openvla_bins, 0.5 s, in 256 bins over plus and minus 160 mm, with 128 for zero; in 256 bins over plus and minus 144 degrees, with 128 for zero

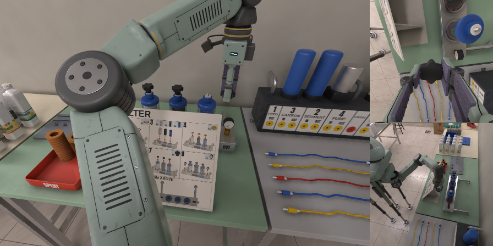R 127 -91 511, 1 80 60, 27 -58 77, 36. Base. Camera 544, 0 -79 -61

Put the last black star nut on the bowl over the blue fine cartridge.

100 81 191 128 96 103 57 128 128 128
